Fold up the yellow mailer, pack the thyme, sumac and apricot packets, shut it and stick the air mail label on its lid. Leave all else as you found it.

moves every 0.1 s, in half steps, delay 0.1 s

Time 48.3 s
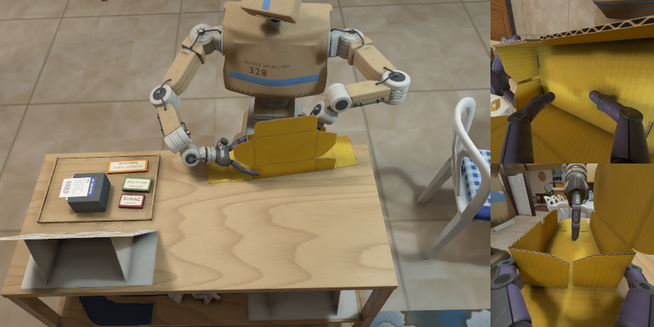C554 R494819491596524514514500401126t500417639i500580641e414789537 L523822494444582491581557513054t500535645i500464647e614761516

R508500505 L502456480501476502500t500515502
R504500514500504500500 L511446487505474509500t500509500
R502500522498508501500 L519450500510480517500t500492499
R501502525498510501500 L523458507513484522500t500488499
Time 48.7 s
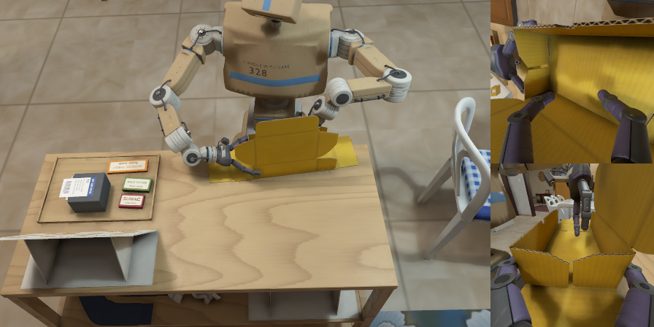C554 R495819492596524513514501401126t500417640i500580641e413791538 L524815491444581485577558525069t500550647i500464647e615758517

R499502526500510500500 L524460509513484522500t500488499
R499502526500508500500 L524460509513484522500e549506527
R499502526499508498500 L525460506515484521500
R499502526499508498500 L525462506515484521500
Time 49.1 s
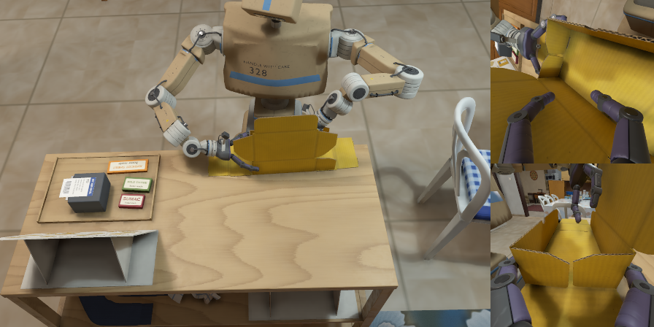C554 R496819497597524506506500400126t500417640i500580641e405799547 L529805492432572485561567543056t500537646i500464647e628760524

R499502526498508501500 L524464509516482523500
R500504519500506500500 L529470508527472528500
R499506510 L532476511541462536500
R500508504t500524508i500461509 L534482510547458539500
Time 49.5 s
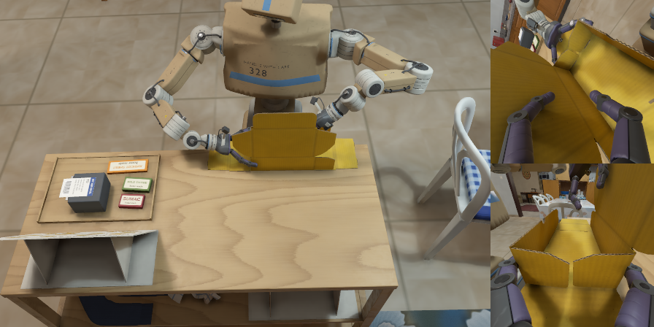C554 R496819501597524501501500400126t500417640i500580641e403802551 L534798493424562483542568560055t500536646i500464647e636763529

R500510504 L533484508547458539500
L520492483530474526500
L507502454511490510500i500500499
R499510503 L499508440
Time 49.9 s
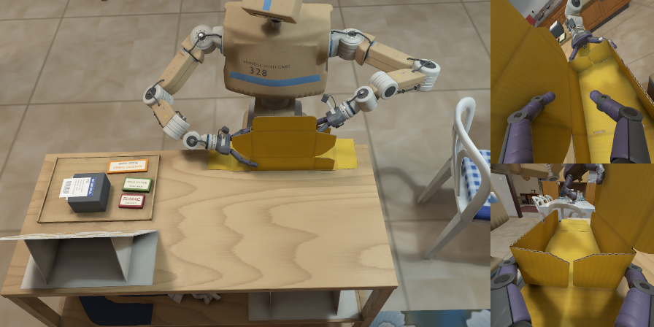C554 R496819501597524501501500400126t500417640i500580641e403802551 L540795491415547477505551586054t500536646i500465647e645771538

L499512437500500500500
L500516439i500497500e474502473
R499510505 L506518447i500495500
L527508495502498503500i500494501
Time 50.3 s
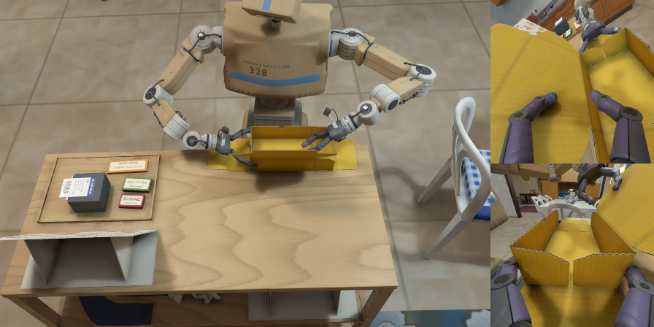C554 R496819500597524500500500400126t500417640i500580641e403802552 L540798477415547477505551586051t500536646i500469646e640771532

L555494548506498506500i500493501
Ri500460509 L575486567507498508500i500495501
L584490561508498509500
L590498544512500512500
